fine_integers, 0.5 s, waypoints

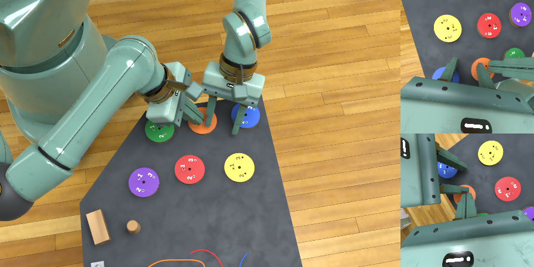R 605 -40 42, 46 22 -86, 42 -91 -1, 1. L 652 -13 22, 15 -49 -86, -95 -32 2, 46. Camera 810 -320 849, -20 30 -93, 81 58 1
60535,-4007,4153,-28505,-6198,-7850,75,65249,-1329,2238,22389,-15937,6076,4572

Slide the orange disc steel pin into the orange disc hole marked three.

59075,-1841,3799,-28512,-6199,-7809,0,65298,-1336,1968,22518,-16044,6038,4570
